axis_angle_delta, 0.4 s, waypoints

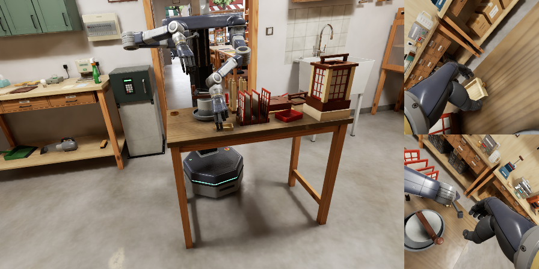R 401 -271 1092, 0 0 -100, 100 -1 0, 43, tips 15 18 124, 21 76 125, 4 77 125, -12 77 122, -27 79 109. L 576 -200 831, 5 12 -99, -92 39 0, 67, tips 15 -6 124, 24 -88 125, 6 -89 125, -10 -40 66, -21 -39 60. Base. Camera 1558 -674 1303, -84 32 -43, 39 92 -8

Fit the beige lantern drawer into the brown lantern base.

right position: 0.0 0.0 0.0; gripper: 4.3; thumb: 0.0 0.0 0.0; index: 0.0 0.0 0.0; middle: 0.0 0.0 0.0; ring: 0.0 0.0 0.0; little: 0.0 0.0 0.0
left position: 0.0 -0.1 -1.3; gripper: 5.1; thumb: 0.0 -0.9 0.0; index: 0.0 0.8 0.0; middle: 0.0 0.8 0.0; ring: 0.0 0.0 0.0; little: 0.0 0.0 0.0
base: 0.0 0.0 0.0
